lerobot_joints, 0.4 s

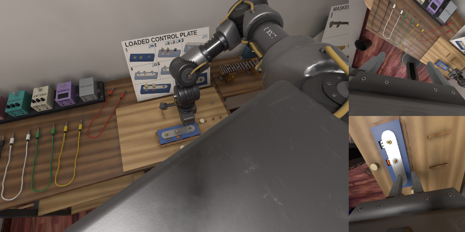R joints 78 41 -118 120 -62 -26 95, 366 -275 84, 0 -1 -100, 94 -34 0, 24. L joints 134 20 -131 82 -74 43 143, 578 264 498, 0 0 -100, 0 -100 0, 110. Torso joints 918. Head -36 60. Camera 105 -35 746, 40 -29 -87, -58 -81 0
{"right_j1.pos": 77.9, "right_j2.pos": 40.9, "right_j3.pos": -118.5, "right_j4.pos": 120.2, "right_j5.pos": -62.0, "right_j6.pos": -25.6, "right_j7.pos": 95.3, "right_grip.pos": 22, "left_j1.pos": 133.5, "left_j2.pos": 20.1, "left_j3.pos": -130.6, "left_j4.pos": 81.7, "left_j5.pos": -74.5, "left_j6.pos": 43.0, "left_j7.pos": 142.8, "left_grip.pos": 100, "t1.pos": 917.8, "pan.pos": -35.6, "tilt.pos": 60.2}

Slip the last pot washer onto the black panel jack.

{"right_j1.pos": 79.8, "right_j2.pos": 55.9, "right_j3.pos": -120.0, "right_j4.pos": 113.8, "right_j5.pos": -56.2, "right_j6.pos": -19.9, "right_j7.pos": 73.4, "right_grip.pos": 22, "left_j1.pos": 133.5, "left_j2.pos": 20.2, "left_j3.pos": -130.6, "left_j4.pos": 81.7, "left_j5.pos": -74.4, "left_j6.pos": 43.0, "left_j7.pos": 142.7, "left_grip.pos": 100, "t1.pos": 918.4, "pan.pos": -35.6, "tilt.pos": 60.2}
